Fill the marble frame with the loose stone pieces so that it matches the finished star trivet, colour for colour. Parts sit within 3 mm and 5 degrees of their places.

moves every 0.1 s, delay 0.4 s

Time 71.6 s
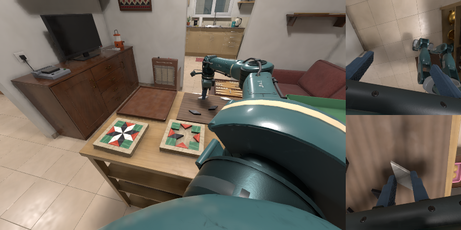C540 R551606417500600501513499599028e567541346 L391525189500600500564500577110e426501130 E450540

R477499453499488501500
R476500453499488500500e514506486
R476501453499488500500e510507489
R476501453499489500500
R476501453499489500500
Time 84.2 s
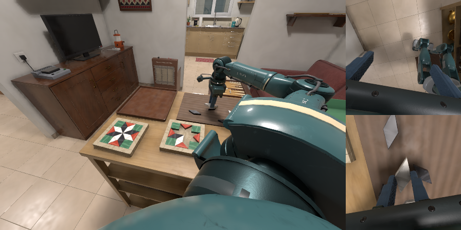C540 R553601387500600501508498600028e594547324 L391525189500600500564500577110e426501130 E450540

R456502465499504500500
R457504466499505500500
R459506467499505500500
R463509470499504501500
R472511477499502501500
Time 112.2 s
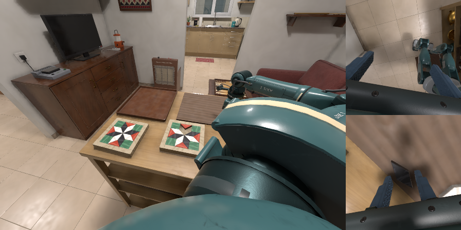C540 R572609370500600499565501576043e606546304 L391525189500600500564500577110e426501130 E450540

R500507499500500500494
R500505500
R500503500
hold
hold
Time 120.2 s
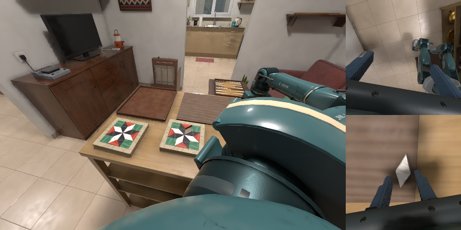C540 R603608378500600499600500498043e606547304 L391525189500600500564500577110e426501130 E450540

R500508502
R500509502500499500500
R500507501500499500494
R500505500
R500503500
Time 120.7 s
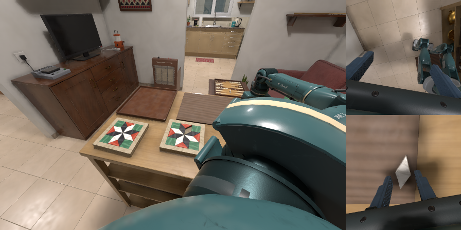C540 R603609378500600500600500498043e606547304 L391525189500600500564500577110e426501130 E450540

hold
hold
R500500500501500500483
hold
hold
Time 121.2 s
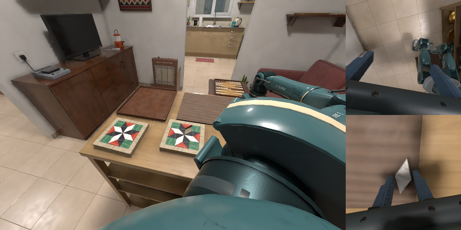C540 R603613379500600499600500499037e605547305 L391525189500600500564500577110e426501130 E450540

hold
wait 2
R500495500
R499490499
R493484497499501500500
R484482494
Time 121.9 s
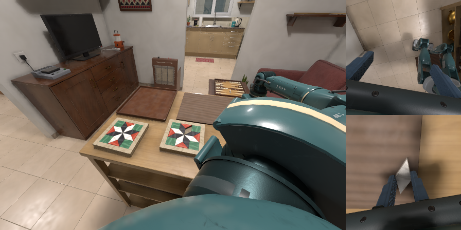C540 R603613379500600500600500499028e605547305 L391525189500600500564500577110e426501130 E450540

R471482491500502500500e502500495
R460484488500503501500
R453488485500504501500
R450493483499504500500
R449497483499504500500e498502505
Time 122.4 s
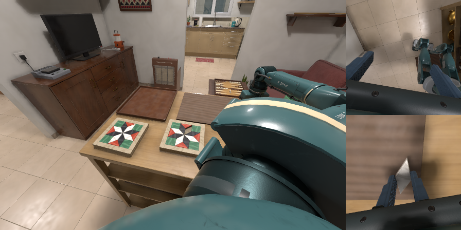C540 R598606377501600500600499498028e606545304 L391525189500600500564500577110e426501130 E450540

R448499484499504501500
R449500484499504501500
R449500483499503501500
R449500483500503501500e492502517
R449500484500504501500
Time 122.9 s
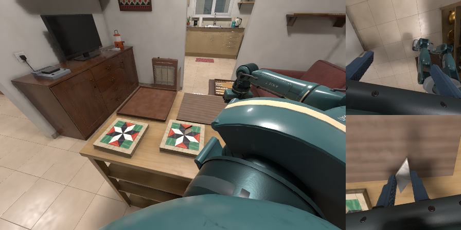C540 R573602369501600500600499490028e606545302 L391525189500600500564500577110e426501130 E450540

R449501484499504500500
R449503483499504500500
R451506484500504500500
R456508486500503501500
R467511489499502501500
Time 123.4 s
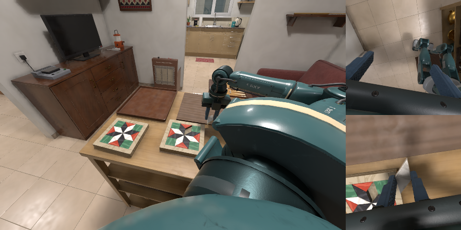C540 R548602362500600500599500484028e603545311 L391525189500600500564500577110e426501130 E450540

R479512493499502500500
R490509497
R496505499
hold
hold
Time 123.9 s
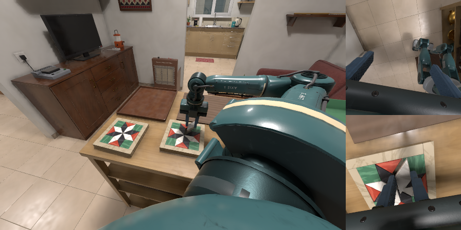C540 R523606354500600499598500478028e593542326 L391525189500600500564500577110e426501130 E450540

hold
R500501501
R500503501
R500504500
R500504500
R500504500
R500505501
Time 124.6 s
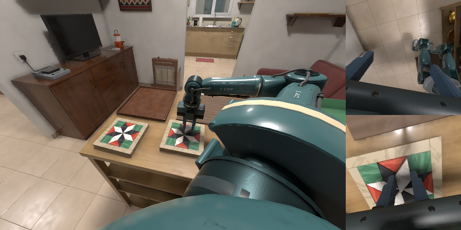C540 R521608354500600499597500477028e590542328 L391525189500600500564500577110e426501130 E450540

R501504501
R501503500
hold
hold
hold
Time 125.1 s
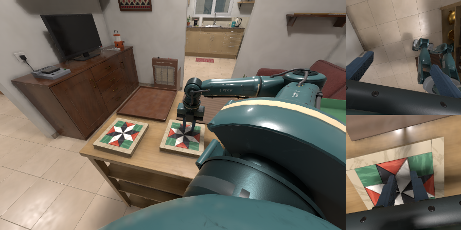C540 R521610354500600499597500477028e590542329 L391525189500600500564500577110e426501130 E450540

R500500500500500500514
R500500500500500500509
hold
hold
hold
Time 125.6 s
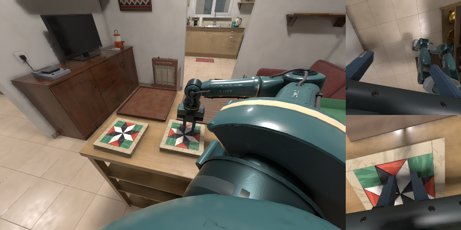C540 R522611354500600500597500477028e590542329 L391525189500600500564500577110e426501130 E450540

hold
R500495500
R500488499500500500540e503505496
R500471497500500500540
R501455493500500500540
R502450487
R503454483
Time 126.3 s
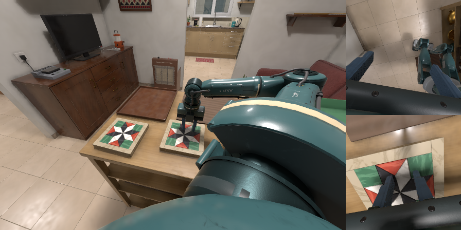C540 R522610354500600499597499477037e590542329 L391525189500600500564500577110e426501130 E450540

R504461481
R504468481
R503478485
R501487490
R500494495
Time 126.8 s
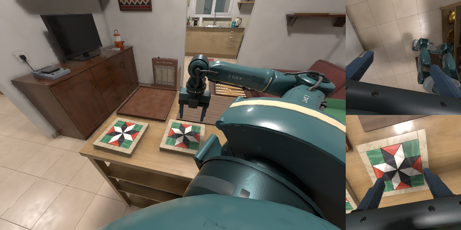C540 R522589349500600500597500477075e593543326 L391525189500600500564500577110e426501130 E450540

hold
hold
hold
hold
hold
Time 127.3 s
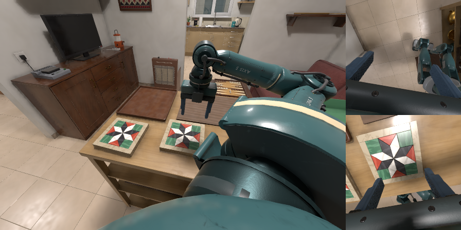C540 R523579342500600500597500477079e593543325 L391525189500600500564500577110e426501130 E450540

hold
hold
hold
hold
hold
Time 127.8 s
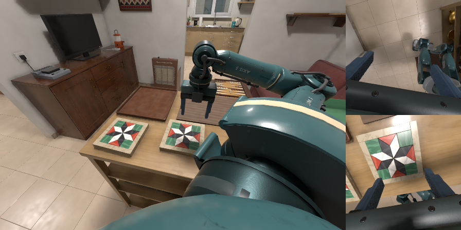C540 R523579342500600500597500477079e593543325 L391525189500600500564500577110e426501130 E450540

hold
hold
hold
hold
hold
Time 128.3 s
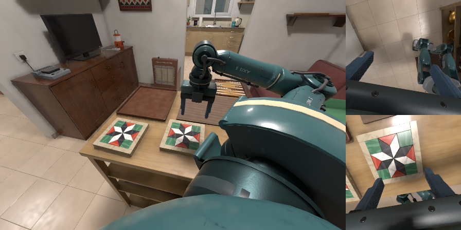C540 R523579342500600500597500477079e593543325 L391525189500600500564500577110e426501130 E450540

done
